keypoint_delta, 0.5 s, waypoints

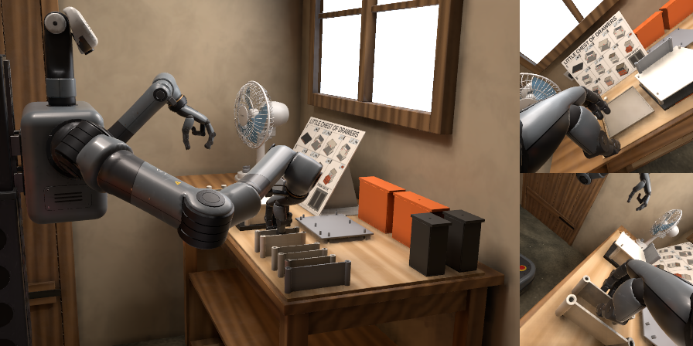R 48 459 1389, -3 100 7, -35 -8 93, 19, tips 17 29 124, 25 65 124, 6 64 124, -13 40 67. L -201 302 1833, 0 100 0, -93 0 -36, 50, tips 17 -13 124, 27 -80 125, 6 -80 124, -13 -40 67. Base. Camera 1262, 0 21 98, 100 -1 0

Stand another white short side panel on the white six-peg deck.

R500500500495498513505500487t500508500i500493500m500493500r500500500 L500500500504500501496500498t500500500i500500500m500500500r500500500 B500500500
